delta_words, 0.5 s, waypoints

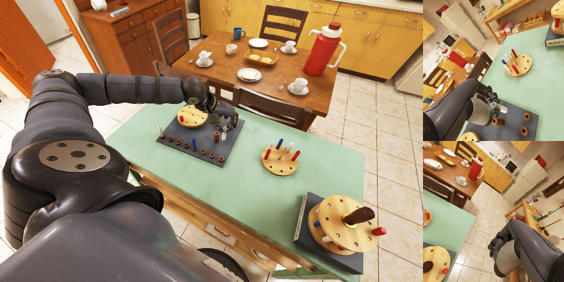R 515 268 127, 0 100 0, 63 0 78, 0, tips 21 44 80, 18 48 125, 6 44 75, -10 40 66, -23 39 60. L 49 508 446, 0 100 0, -90 0 -43, 6, tips 15 -37 124, 24 -57 125, 6 -58 125, -10 -43 56, -22 -41 51. Base. Head 39 52. Camera 674, 0 79 61, 100 0 0

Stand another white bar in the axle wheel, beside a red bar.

R right 0 tipaway 0t500500500i500500500m500499500r500500501l500499501 L right 192 down 3 near 55 cw 9 close 6t501487495i498508497m499507497r500501500l501500501 B500500500
